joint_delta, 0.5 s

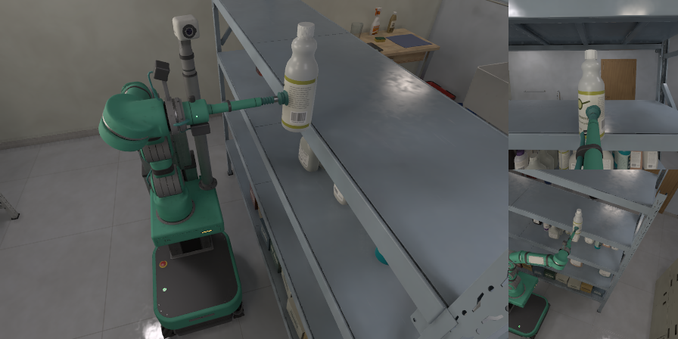R joints -2 6 -1 66 55 108 65, 484 320 472, -2 100 0, 99 2 16, 0. Torso joints 510. Camera 997 117 776, -71 19 -67, 26 96 -1

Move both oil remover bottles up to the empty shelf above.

R377503500498530345574500
